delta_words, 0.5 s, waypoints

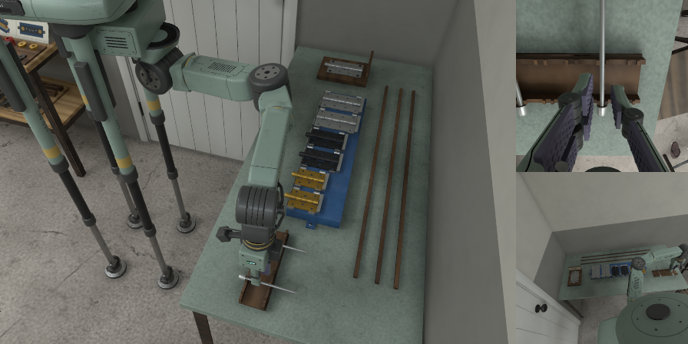R -1 804 420, 0 100 0, -30 0 -95, 19. Base. Camera 869, 0 75 67, 100 0 0

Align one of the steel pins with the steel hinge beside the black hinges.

R down 27
